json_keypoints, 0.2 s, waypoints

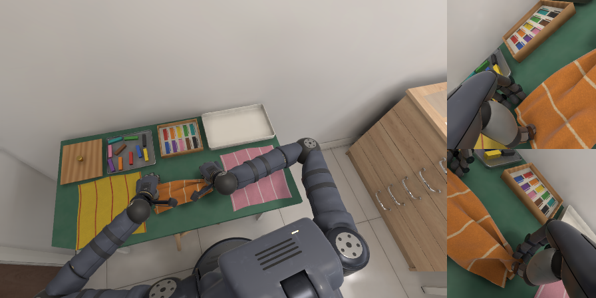R 439 45 40, 0 -1 -100, 97 24 0, 2, tips 15 38 124, 21 54 126, 4 57 125, -13 50 121, -28 52 109. L 462 249 19, 12 -2 -99, -98 16 -13, 44, tips 16 -19 124, 21 -78 125, 4 -78 125, -13 -76 122, -28 -78 109. Base. Camera 110 106 924, 45 -16 -88, -28 -96 3
{"right": {"points": [438.7, 45.9, 159.7, 427.7, 42.5, 39.7, 449.5, 47.9, 39.7], "thumb": [15.5, 38.1, 123.9], "index": [20.9, 54.3, 125.6], "middle": [3.9, 56.9, 125.2], "ring": [-12.7, 50.2, 121.4], "little": [-27.9, 51.9, 108.8]}, "left": {"points": [447.0, 251.7, 138.2, 430.8, 254.1, 15.2, 493.2, 244.1, 23.3], "thumb": [15.5, -19.2, 124.1], "index": [21.1, -77.7, 125.3], "middle": [4.0, -78.2, 125.3], "ring": [-12.6, -75.9, 121.9], "little": [-27.8, -78.0, 109.4]}, "base": [0.0, 0.0, 0.000]}

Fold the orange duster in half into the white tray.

{"right": {"points": [439.2, 45.1, 159.8, 428.6, 42.7, 39.9, 448.0, 47.5, 39.7], "thumb": [15.4, 38.9, 123.7], "index": [20.6, 52.6, 124.5], "ring": [-12.7, 51.9, 121.4], "little": [-27.8, 51.8, 108.8]}, "left": {"points": [449.8, 252.0, 137.5, 439.0, 253.5, 15.2, 490.4, 245.3, 21.8], "thumb": [15.2, -23.3, 124.2], "index": [21.1, -69.8, 125.3], "middle": [3.9, -69.9, 125.3], "ring": [-12.6, -69.5, 122.0], "little": [-27.8, -71.4, 109.4]}, "base": [0.6, 0.0, 0.000]}
